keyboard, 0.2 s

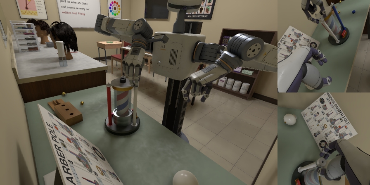R 0 222 564, -1 100 1, -30 0 -96, 30, tips 14 24 125, 24 69 126, 7 69 126, -10 40 65, -22 40 57. L 227 246 479, 0 100 0, 100 0 -2, 41, tips 14 -19 125, 24 -74 125, 6 -74 125, -10 -41 66, -21 -39 60. Base. Camera 470, 2 44 90, 100 -5 0

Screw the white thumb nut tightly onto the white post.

R> q21 x1 ring 0 0 1 little 0 0 1
